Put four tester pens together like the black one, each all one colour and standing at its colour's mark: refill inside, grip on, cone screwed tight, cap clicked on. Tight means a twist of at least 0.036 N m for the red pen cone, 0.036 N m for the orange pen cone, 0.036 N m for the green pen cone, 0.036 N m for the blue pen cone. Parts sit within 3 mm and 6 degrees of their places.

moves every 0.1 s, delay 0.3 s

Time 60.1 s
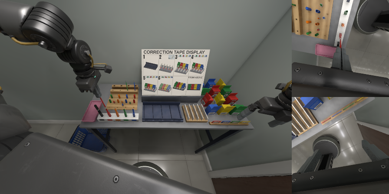C549 R618600295500600500596500471110e636502243 L441591328500600500498500400001e382508315

L500505500
hold
hold
hold
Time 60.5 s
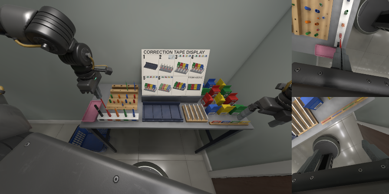C549 R618600295500600500596500471110e636502243 L440594328500600500498500400001e382509316

L500506499
L500513500
L500525500
L500533500
L500539500e504521515
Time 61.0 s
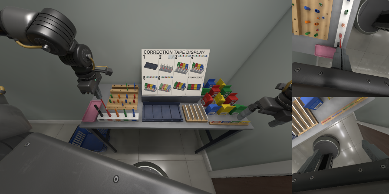C549 R618600295500600500596500471110e636502243 L440595328500600500498500400001e382510317

L500539500e505521515
L500533500e503518512
L500526499
L500517500
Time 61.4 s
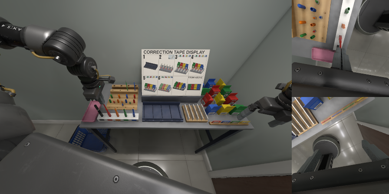C549 R618600295500600500596500471110e636502242 L440607327500600500498500400001e384517322

L500509500
L500504500
L500502500500500500515
hold
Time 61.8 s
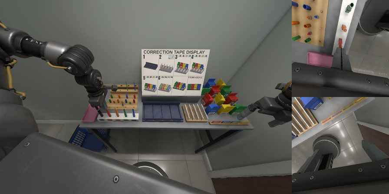C549 R618600295500600500596500471110e636502242 L440618327500600500498500400001e386523326

hold
hold
hold
hold
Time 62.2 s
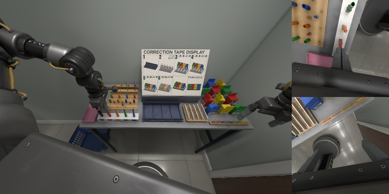C549 R618600295500600500596500471110e636502243 L440619328500600500498500400007e386524326

L500492499
L500484500
L502471505
L504463512
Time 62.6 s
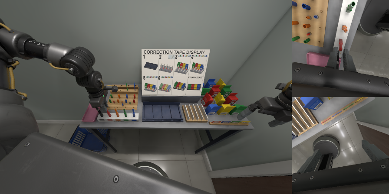C549 R618600295500600500596500471110e636502242 L440619328500600500498500400016e386524326

L510467527e508479496
L515480541e518486506
L519492551e527493515
L520499554e530498518
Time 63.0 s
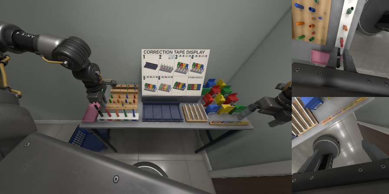C549 R618600295500600500596500471110e636502243 L441609330500600500498500400016e385518323

L520503554e532502519
L519505553e534504519
L518507552e535505518
L518509552e538508518
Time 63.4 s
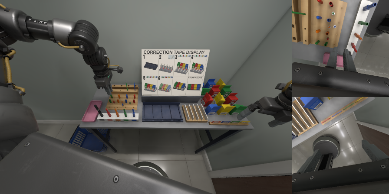C549 R618600295500600500596500471110e636502242 L448604348500600499498499400016e394514327

L519512552e540512518
L518513549e540513516
L514512539e533512512
L509510526e524510508
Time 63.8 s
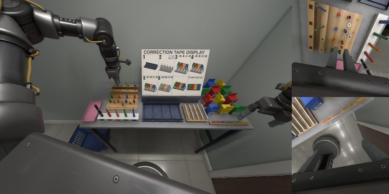C549 R618600295500600500596500471110e636502243 L456606368500600499498499400016e409516335

L505507514e514507505
L502505507e506504502
hold
L500502501
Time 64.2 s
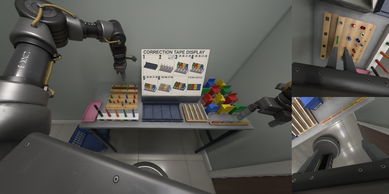C549 R618600295500600500596500471110e636502242 L462610384500600499498499400016e422521340

hold
L500500500
hold
hold
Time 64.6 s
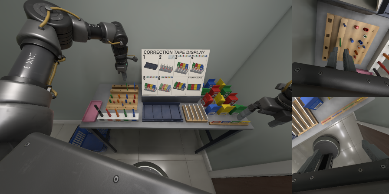C549 R618600295500600500596500471110e636502243 L462612386500600500498500400016e425522341

hold
L500505500
L500510500
L500514500
L500515500
L500512500e496511502
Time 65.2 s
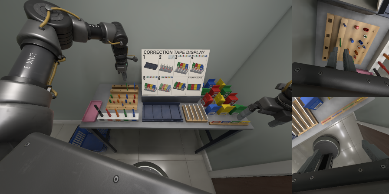C549 R618600295500600500596500471110e636502243 L462612386500600500498500400016e425523341

L499507500e495511502
L499503500
L500501499
hold
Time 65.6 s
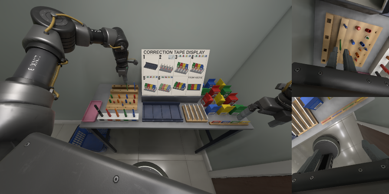C549 R618600295500600500596500471110e636502243 L463618386500600500498500400016e424527342

L501500499500500500484
L500500500
hold
hold
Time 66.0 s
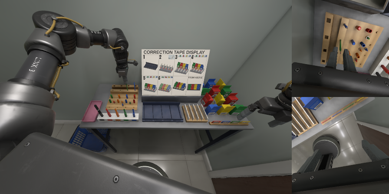C549 R618600295500600500596500471110e636502243 L462619386500600500498500400016e424528342

hold
hold
L500492500
L500483500
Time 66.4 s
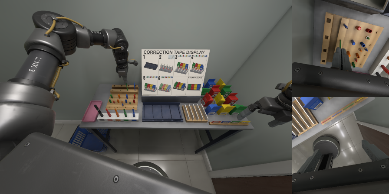C549 R618600295500600500596500471110e636502243 L462619386500600500498500400001e424528342

L500467500
L500457496
L502460482
L503471464
L503481452e474477485
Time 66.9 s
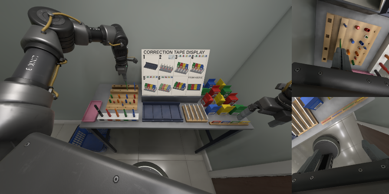C549 R618600295500600500596500471110e636502242 L462613386500600500498500400001e424525341

L503485447e477475483
L504487444e479479484
L505487443e481486487
L505487443e484488489
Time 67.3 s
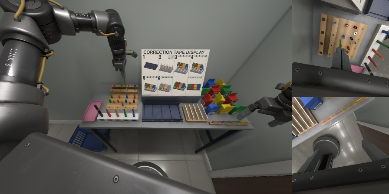C549 R618600295500600500596500471110e636502243 L463600374500600500498500400001e417516336

L504489443e487488489
L504490443e491488490
L504491446e495488491
L504493456
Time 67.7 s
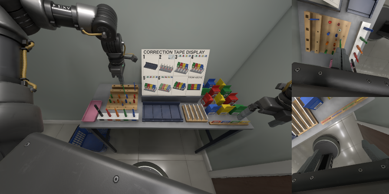C549 R618600295500600500596500471110e636502243 L465594353500600501498501400001e409508331

L503497468
L502501482
L501502491
hold
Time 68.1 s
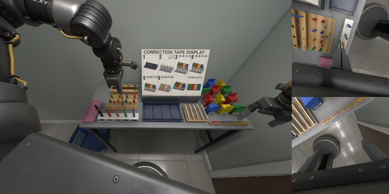C549 R618600295500600500596500471110e636502243 L466591332500600501498501400001e407504328

hold
hold
hold
hold
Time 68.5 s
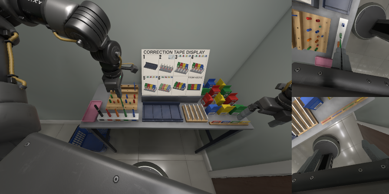C549 R618600295500600500596500471110e636502242 L466591327500600500498500400001e407503327

L500501500
L500502500
L500503499
L500504499
L500506500
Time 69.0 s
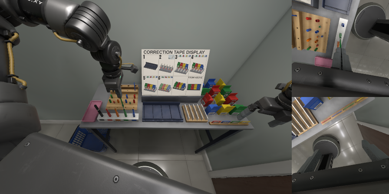C549 R618600295500600500596500471110e636502243 L466591327500600500498500400001e407503327

L500506500
L500505500
hold
L500501500
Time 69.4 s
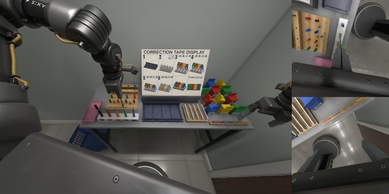C549 R618600295500600500596500471110e636502243 L466593327500600500498500400001e408504328

hold
hold
L500506500
L500513500
L499525499
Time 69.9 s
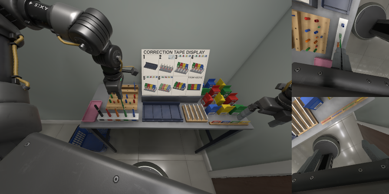C549 R618600295500600500596500471110e636502243 L467594327500600500498500400001e408505329

L499533500
L499539500e507525515
L500539500e509524514
L500533500
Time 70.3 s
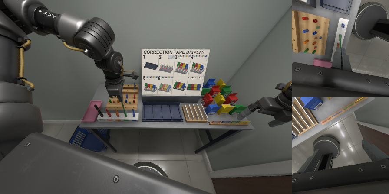C549 R618600295500600500596500471110e636502243 L466601327500600500498500400001e409508331

L500526499
L500517500
L500509500
L500504500
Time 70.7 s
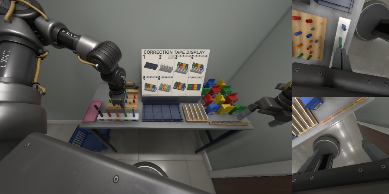C549 R618600295500600500596500471110e636502242 L466615327500600500498500400001e412518336

L500502499500500500515
hold
L500500500
hold
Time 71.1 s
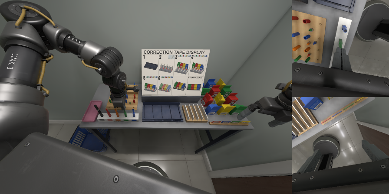C549 R618600295500600500596500471110e636502243 L466619327500600500498500400001e413522338

hold
hold
hold
L500491500
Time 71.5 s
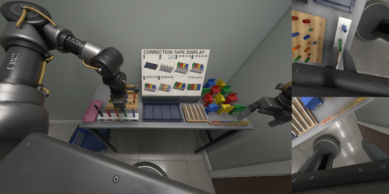C549 R618600295500600500596500471110e636502243 L466619327500600500498500400016e413522338

L500481501
L501468509
L503462519
L507469536e498482492
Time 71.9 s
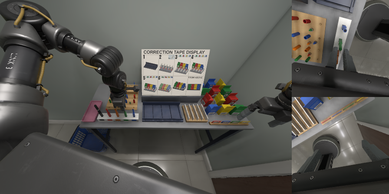C549 R618600295500600500596500471110e636502242 L467617327500600500498500400016e413522338

L509483550e506493499
L510496560500500500500e514501505
L511502562e520505508
L511506561e525509510
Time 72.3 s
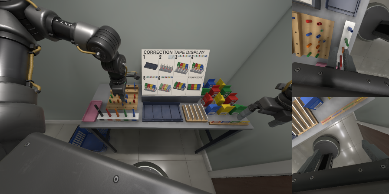C549 R618600295500600500596500471110e636502243 L468604337500600500498500400016e411514335

L510508560e529510510
L510511559e534513511
L510513558e537514510
L509514548
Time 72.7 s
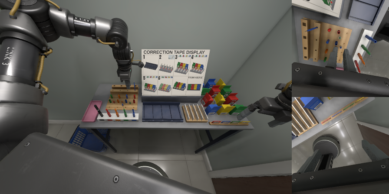C549 R618600295500600500596500471110e636502242 L473605361500600499498499400016e418515337

L506512536
L504510521
L501506510
L500504502
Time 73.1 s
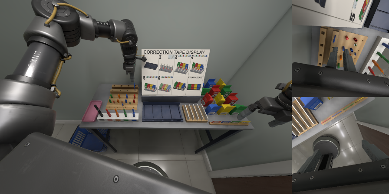C549 R618600295500600500596500471110e636502242 L476610381500600499498499400016e432520340

hold
hold
hold
hold
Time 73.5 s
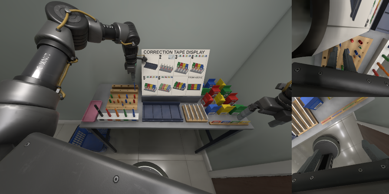C549 R618600295500600500596500471110e636502243 L477612385500600500498500400016e437523342

L500504500
L500509500
L500514500
L500515500
L499512500
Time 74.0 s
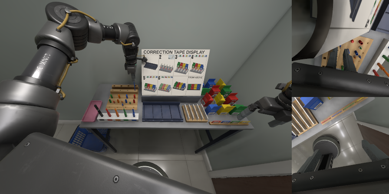C549 R618600295500600500596500471110e636502243 L477613385500600500498500400016e437524342

L500507500
L500503500
hold
hold
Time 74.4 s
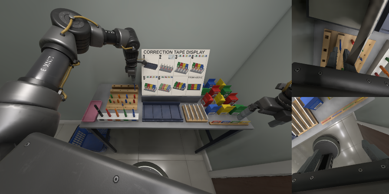C549 R618600295500600500596500471110e636502242 L477618385500600500498500400016e437527343

L500500500500500500484
hold
hold
hold
hold
